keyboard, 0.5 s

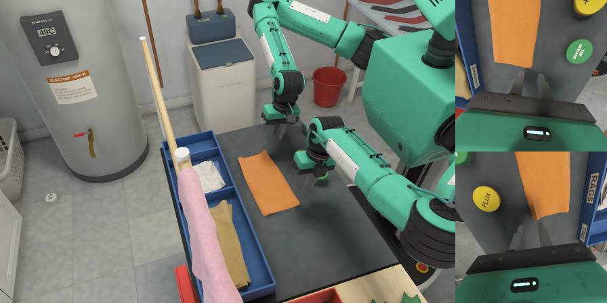R 117 839 885, -17 98 -4, -94 -18 -29, 29. L 189 839 677, -17 98 -4, 94 18 28, 29. Base. Camera 923, -3 71 70, 100 5 0

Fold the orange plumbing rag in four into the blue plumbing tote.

R> a9 r2 s26 i2 q11 l1 z3 L> a1 s1 i2 q11 l1 z3
